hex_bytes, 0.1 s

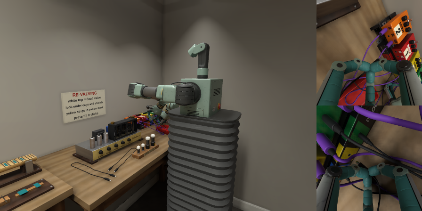R 15 467 1610, -49 82 29, 70 57 -42, 1, tips 0 -9 129, 8 1 134, -8 1 134. L -64 356 1358, -51 78 36, -64 -63 45, 2, tips 0 9 130, 6 -2 134, -11 -3 133. Base. Camera 482, 0 17 98, 100 -1 0

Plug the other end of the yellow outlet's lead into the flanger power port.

7FC7FD805800800800FB6800800800800800800800800800805804803800800800FFF800800800800800800800800800800800800
